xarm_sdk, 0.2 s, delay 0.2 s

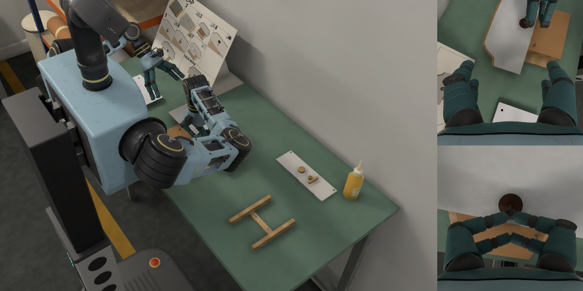R 382 109 887, 0 0 -100, 26 -97 0, 6, tips 19 -10 110, 19 12 110, -19 6 108, -19 -6 108. L 391 316 970, 21 -62 -75, -95 -31 -1, 112, tips 19 66 131, 19 -66 131, -19 -66 131, -19 66 131. Base. Camera -197 -825 2004, 40 56 -73, 81 -58 0
right.set_servo_cartesian([382.5, 109.0, 886.7, -179.9, 0.0, 14.9])
right.set_gripper_position(47)
right.move_thumb(18.6, -10.2, 109.6)
right.move_index(18.6, 12.2, 110.1)
right.move_middle(-18.6, 6.4, 107.7)
right.move_ring(-18.6, -6.4, 107.6)
left.set_servo_cartesian([391.3, 316.5, 970.4, -179.3, -41.1, -72.3])
left.set_gripper_position(850)
left.move_thumb(18.6, 66.4, 131.0)
left.move_index(18.6, -66.0, 130.8)
left.move_middle(-18.6, -66.3, 131.3)
left.move_ring(-18.6, 66.4, 131.1)
base.move(0.0, 0.0, 0.0)

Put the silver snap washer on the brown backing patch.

right.set_servo_cartesian([387.5, 110.8, 875.8, -179.9, -0.1, 14.9])
right.set_gripper_position(0)
right.move_thumb(18.6, -6.5, 107.4)
right.move_index(18.6, 5.2, 105.2)
right.move_middle(-18.6, 5.4, 107.2)
right.move_ring(-18.6, -5.5, 107.1)
left.set_servo_cartesian([391.4, 316.5, 970.4, -179.3, -41.1, -72.3])
left.move_index(18.6, -65.9, 130.9)
left.move_middle(-18.6, -66.4, 131.2)
left.move_ring(-18.6, 65.6, 130.9)
